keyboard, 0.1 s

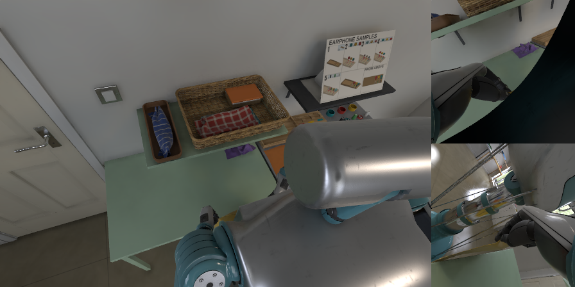R 287 903 338, -43 89 -15, -29 -29 -91, 0, tips 10 50 121, 20 40 122, 3 54 127. L 55 901 258, 38 91 13, 33 0 -94, 0, tips 15 -42 126, 22 -49 125, 6 -47 125. Base. Camera 1095, 5 81 58, 100 -6 0

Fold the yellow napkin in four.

-
